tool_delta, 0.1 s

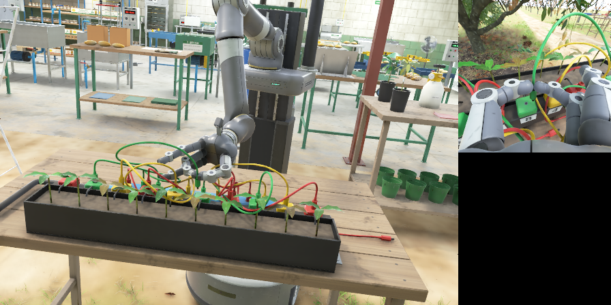R -51 417 947, -39 28 -88, -91 1 41, 0, tips 0 -15 158, 30 94 177, 0 8 161, -30 102 174. Base. Camera 572, 3 34 94, 100 -9 0

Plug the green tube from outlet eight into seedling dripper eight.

R500500500500500500499t500505497i500500499m500492496r500506496 B500500500
